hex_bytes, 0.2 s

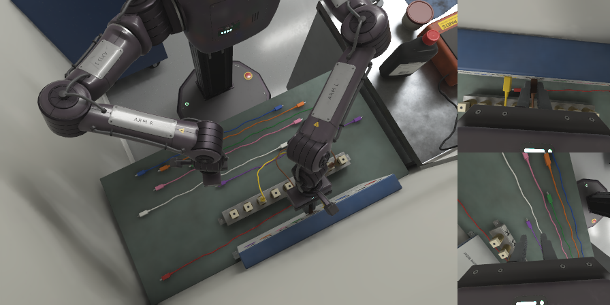R -51 965 157, 0 100 0, -11 0 99, 26. L 229 960 49, 19 91 -37, -90 0 -44, 12. Base. Camera 1143, 0 98 22, 100 0 0

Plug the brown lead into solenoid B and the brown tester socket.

8028047FE800800800C407FD8007FC8027F4807C42800800800
